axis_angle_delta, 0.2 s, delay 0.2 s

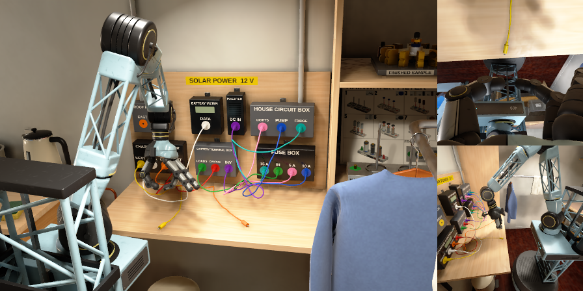R 462 -13 158, -31 -6 -95, 3 -100 6, 18, tips 0 -21 158, 30 124 157, 0 20 160, -30 124 157. Base. Camera -755 -720 836, 87 34 -35, 35 -94 -5

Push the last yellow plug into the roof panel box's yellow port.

position: 0.7 0.5 -9.1; rotation: -0.06 -0.01 -1.00 8.5; thumb: 0.0 0.0 -0.1; index: 0.0 0.0 0.0; middle: 0.0 0.0 0.0; ring: 0.0 0.0 0.0
base: 0.0 0.0 0.0
